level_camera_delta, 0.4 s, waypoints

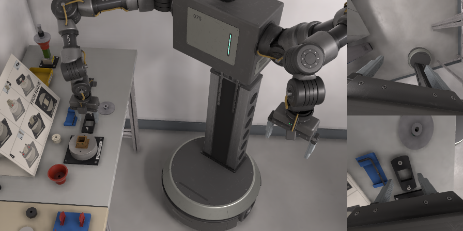R -362 1372 1170, 0 100 0, 99 0 -13, 64. L 322 950 720, 0 100 0, -80 0 60, 110. Camera 1413, 0 76 65, 100 0 0

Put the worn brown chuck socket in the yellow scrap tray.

R500436474500590500494 L501500500
